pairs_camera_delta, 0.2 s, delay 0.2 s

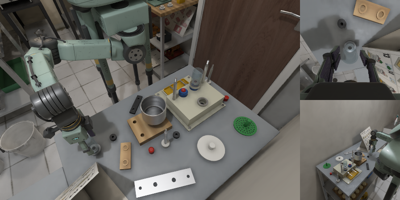R -218 153 577, 5 62 79, 32 74 -60, 57. Base. Camera 609, -6 -62 -78

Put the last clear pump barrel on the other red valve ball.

position x=+1 y=+1 z=+1 rotation rx=-0.1 ry=+0.1 rz=+0.0 grip=-40
